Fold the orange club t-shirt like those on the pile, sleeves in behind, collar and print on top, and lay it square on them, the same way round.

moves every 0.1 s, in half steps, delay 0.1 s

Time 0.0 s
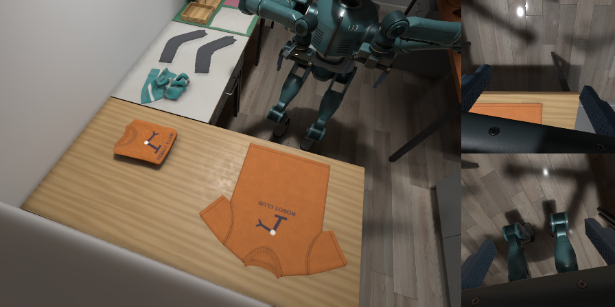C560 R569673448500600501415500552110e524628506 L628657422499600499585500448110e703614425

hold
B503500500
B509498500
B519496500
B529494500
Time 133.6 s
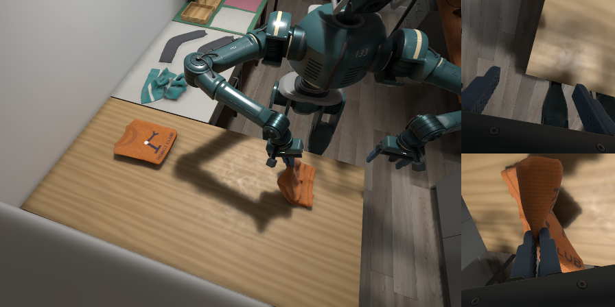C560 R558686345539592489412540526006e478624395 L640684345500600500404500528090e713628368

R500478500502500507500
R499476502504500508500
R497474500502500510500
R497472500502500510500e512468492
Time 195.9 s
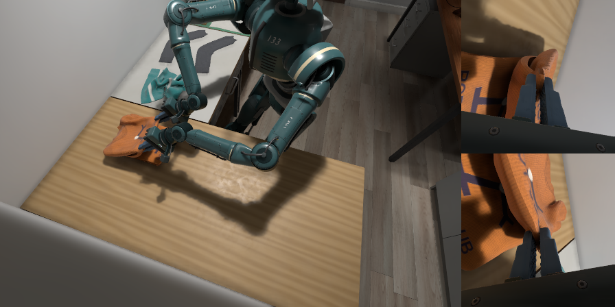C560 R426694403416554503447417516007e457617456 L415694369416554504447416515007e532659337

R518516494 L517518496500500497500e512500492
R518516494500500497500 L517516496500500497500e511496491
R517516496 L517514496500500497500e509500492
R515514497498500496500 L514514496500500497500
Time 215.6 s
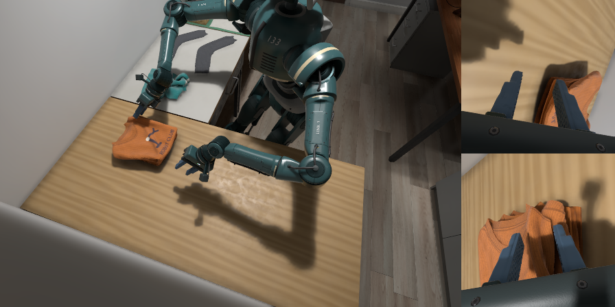C560 R401702416436571469515551585038e446639502 L456700348431572499429433521039e564649320

R510480516510500498500
R512476513508500496500
R514474512508500496503e499474504
R515472510508498494500e499472504
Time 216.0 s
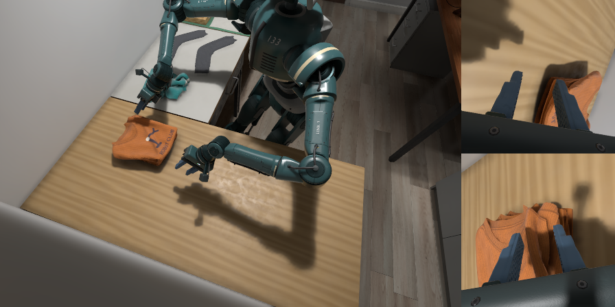C560 R403698419438574473516545588038e445635504 L456700348431572499429433521039e564649320

R515470510508498494500e499472504
R515470507506498492500
R516468506506498492500
R516470506506498492500
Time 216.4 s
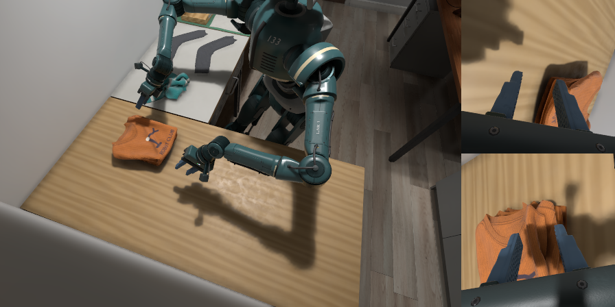C560 R406692421442578476517540590041e445629505 L456700348431572499429433521039e564649320

R515472504506498492500
R513474503506498492500
R512476502505498494500
hold
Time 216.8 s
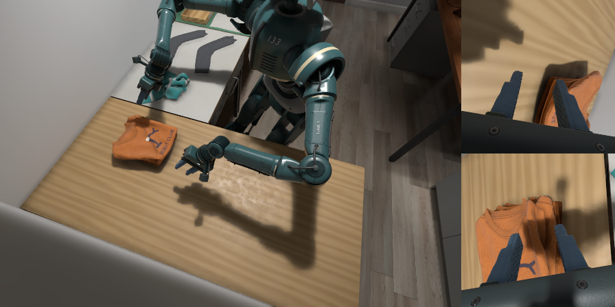C560 R409686422447582479517535592041e445625506 L456700348431572499429433521039e564649320

R503496500
hold
hold
L514494499498500499503
L531486497500500497507
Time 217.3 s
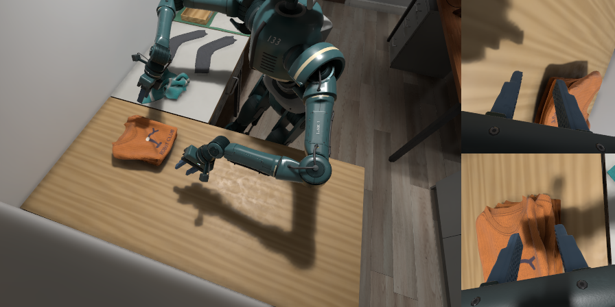C560 R411684422448583480518534593041e446624506 L456700348431572499429433521039e564649320

L544480498500500497500
L549476497500502497504
L554474495500502497500
L558472494501502496505e552468494
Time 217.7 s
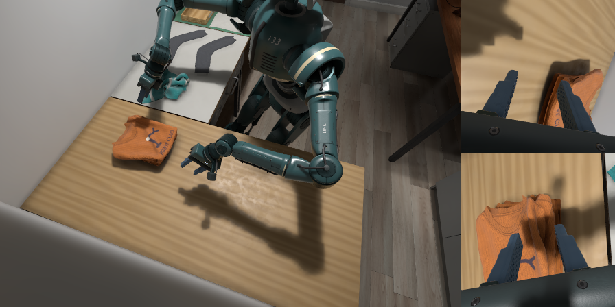C560 R411684422448583480517534593041e446624506 L463697347432573499428434522050e571646318

L564470496e558464496
L568468497501502496505
L571468497501502496500
L572466495501502496505
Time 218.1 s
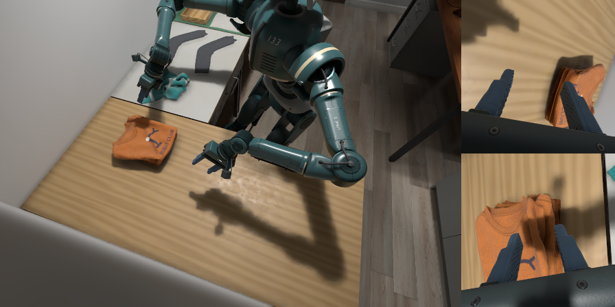C560 R411684422448583480518534593041e446624506 L478690346434575500427436522060e584639317

L575466495501502496500
L573466494501502496505
L570466494501502496500
L569468495501502496504
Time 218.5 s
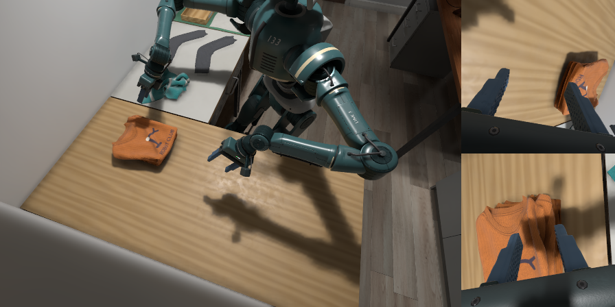C560 R411684422448583480518534593041e446624506 L491684345436577501425438523069e600631320

L565470497501500496500
L561472496501500496503
L555474497501502496500
L552476497503502497503
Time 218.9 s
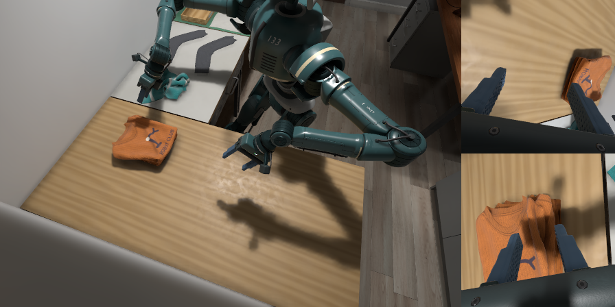C560 R411684422448583480518534593041e446624506 L507676343439579502423440523077e615625328

L545480499
L535482498500500497500
L520490498
hold
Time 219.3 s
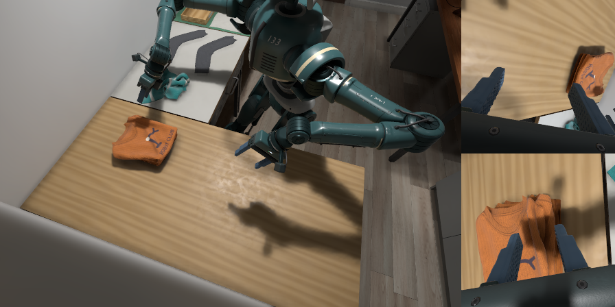C560 R411684422448583480518534593041e446624506 L517672343440580502423441523080e625621335

hold
hold
R487506494500500497490
R475512489502498494478
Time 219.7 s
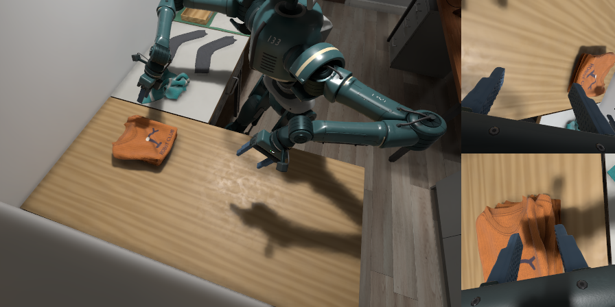C560 R411684422448583480518534593041e446624506 L518671342440580502422442523080e626621336

R466518484502498494500
R463520485504498495468 L500500500
R462524483505498494500
R462526483505498494467
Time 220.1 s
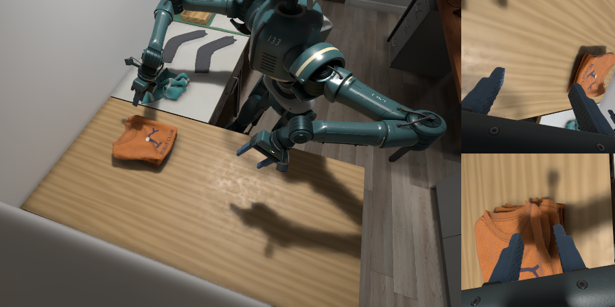C560 R405687420451585480518532593038e445626502 L518671342440580502422442523080e626621336

R466528484504500495500
R469530487503500497500
R472530490
R478528492
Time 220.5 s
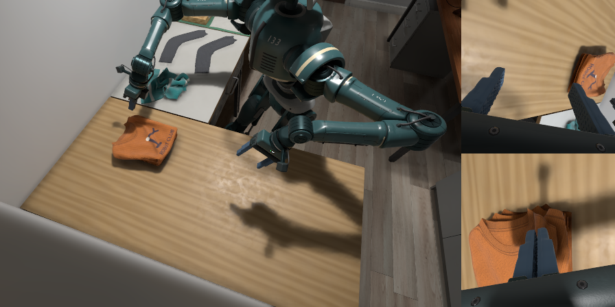C560 R396693416455588483518528594000e445629494 L518671342440580502422442523080e626621336

R484526494
R488524495
R491522498
R494518498
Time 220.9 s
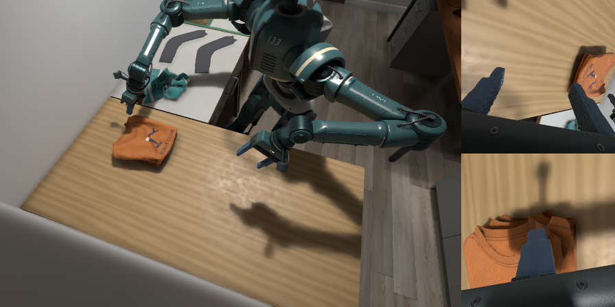C560 R393698415455588483518527594000e445632491 L518671342440580502422442523080e626621336

hold
R500504500
hold
hold
R500502500
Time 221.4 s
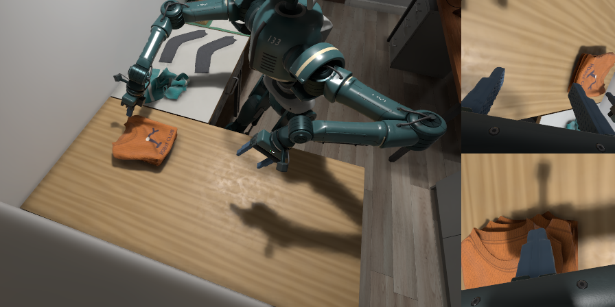C560 R392701415455588483518528594000e445634490 L518671342440580502422442523080e626621336

R502506501
R502510501
R502512501
R500512500
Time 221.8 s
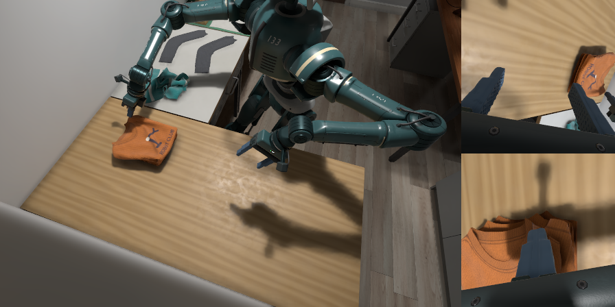C560 R392703415455588483518528594000e445634490 L518671342440580502422442523080e626621336

R500512500
R500512500
R500512500
R500512500
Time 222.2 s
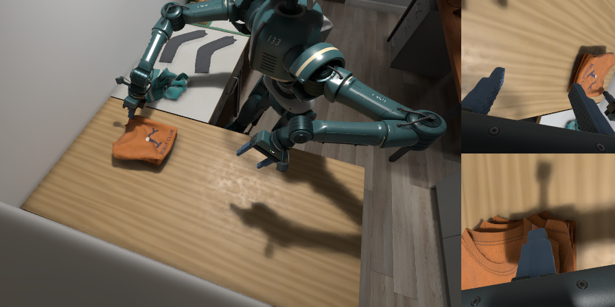C560 R392705415455588483518528594000e445636490 L518671342440580502422442523080e626621336

R500512500
R500512500
R500512500
R500510500
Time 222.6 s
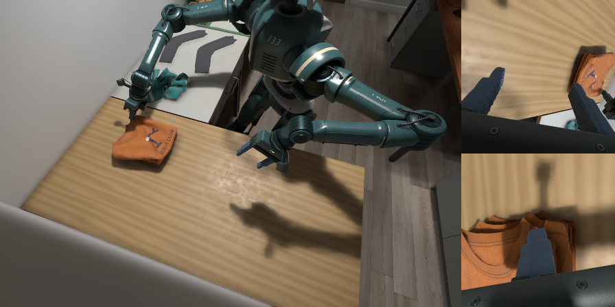C560 R392708415455588483518528594000e445637489 L518671342440580502422442523080e626621336

R500510500
R500512500
R501514498
R501510498
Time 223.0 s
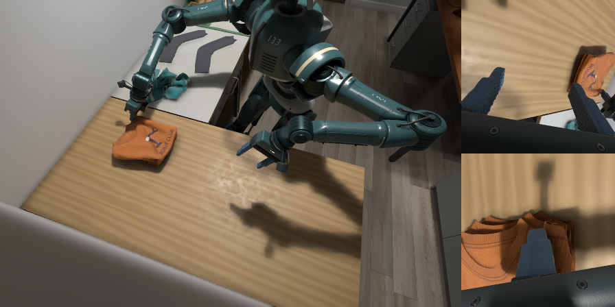C560 R392710415455588483518528594000e446638489 L518671342440580502422442523080e626621336

hold
R500502500
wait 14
R500494500
R500488500
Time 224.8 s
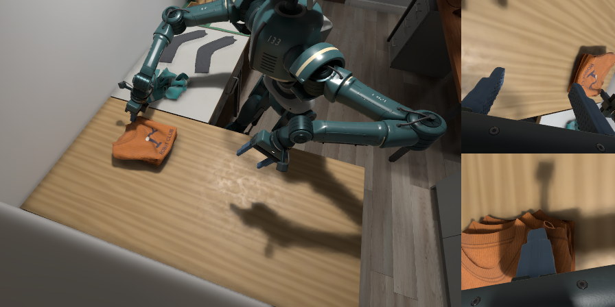C560 R392711415455588483518528594000e446639488 L518671342440580502422442523080e626621336

R498480499
R500476500501498498500
R499472502
R499470502500500500500
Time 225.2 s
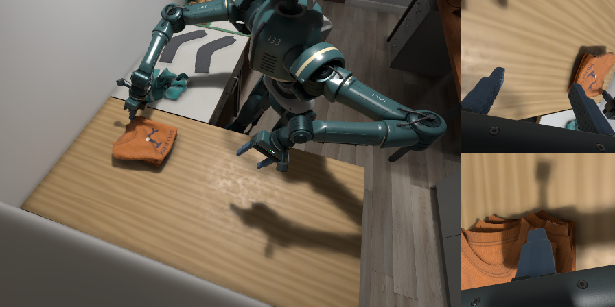C560 R392707415456588483518527595000e445637489 L518671342440580502422442523080e626621336

R500468500
R500468500500500500510
R504468501501500498508
R512468502501500496522
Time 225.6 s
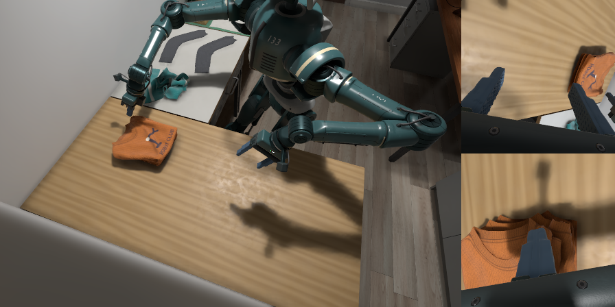C560 R392700415455588483518527595000e445634490 L518671342440580502422442523080e626621336

R520468501501498493500
R526468501501498493538
R530472502502498491500
R531474503502498491536
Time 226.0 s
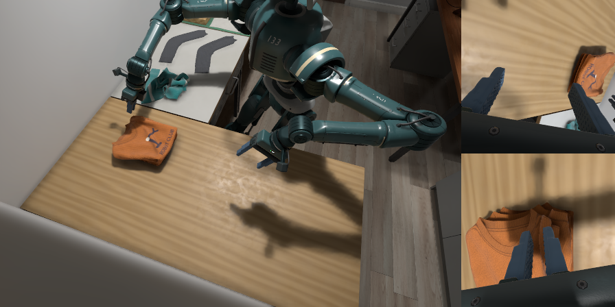C560 R397694415460590483518526595019e445630492 L518671342440580502422442523080e626621336

R530478502501498490500
R524482502501498493500
R514490502501498496500
hold
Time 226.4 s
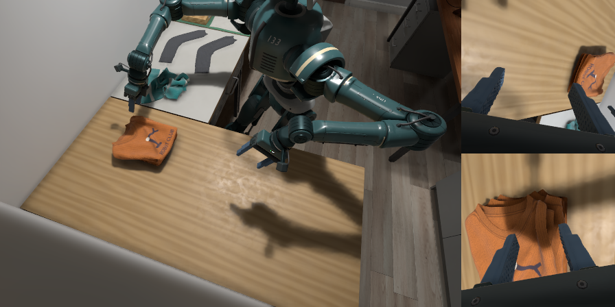C560 R402689415465592484518524595050e445627494 L518671342440580502422442523080e626621336

hold
hold
hold
R509490502498502499503e500486506
R516480506498502499505
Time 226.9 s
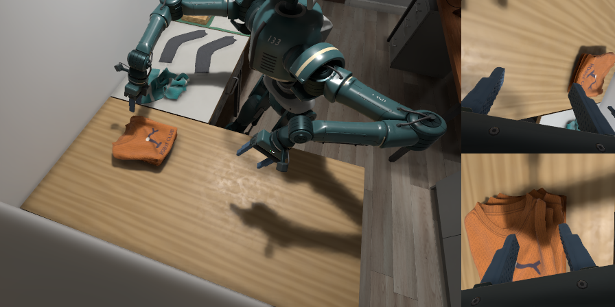C560 R403689415466593484518524595050e445627495 L518671342440580502422442523080e626621336

R523470507498500499500
R528468508498498496505
R531464510498498496500
R535460511497500495505
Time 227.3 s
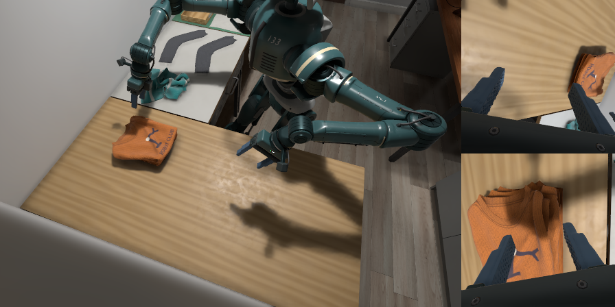C560 R408683417468593482518525595060e445623498 L518671342440580502422442523080e626620336

R539458512497500495500
R539456512498498496504
R539456512500498494500
R539456512498498493505
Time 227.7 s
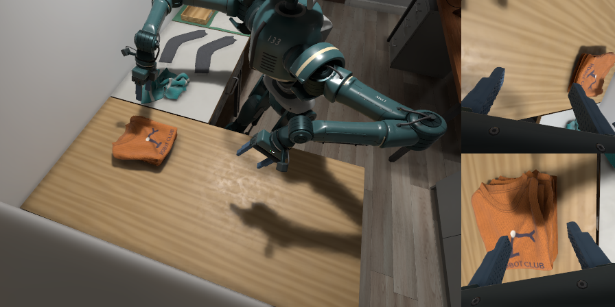C560 R416674419471593480518526595069e446619503 L518671342440580502422442523080e626620336

R538456511498498493500
R535460511498498496503
R534464510498498496500
R531466510498500496500
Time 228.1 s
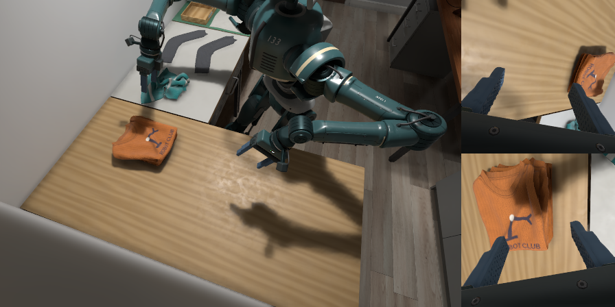C560 R424665422474594478518527595077e447616507 L518671342440580502422442523080e626620336

R525470508498500496500
R520478507
R510486503500498497500
R504494501500498497503
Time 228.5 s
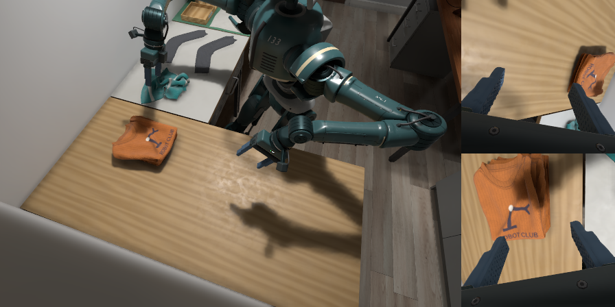C560 R429659423477594477519528594077e447613510 L518671342440580502422442523080e626620336

R500500500500500500500
hold
hold
hold
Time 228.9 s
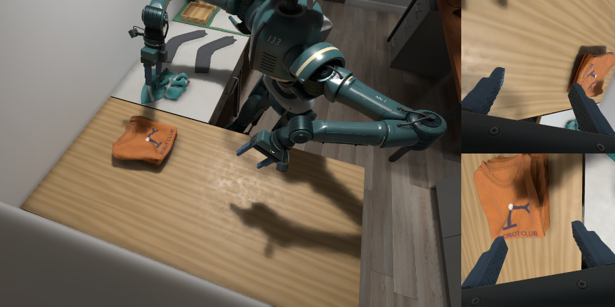C560 R429659423477595477518528594080e448613510 L518671342440580502422442523080e626620336

hold
hold
hold
hold
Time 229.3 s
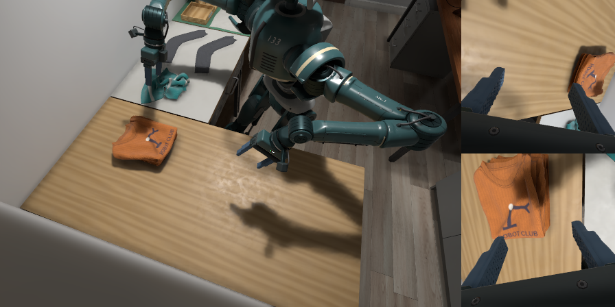C560 R429659423477595477518528594080e448613510 L518671342440580502422442523080e626620336

hold
hold
hold
hold
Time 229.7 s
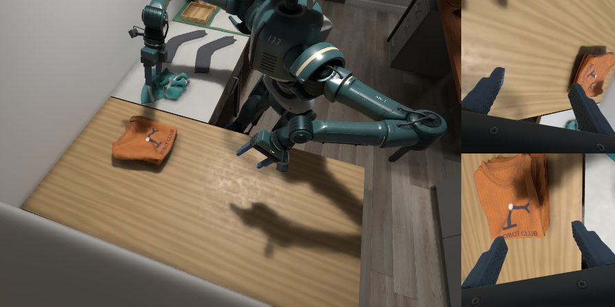C560 R429659423477595477518528594080e448613510 L518671342440580502422442523080e626620336

done
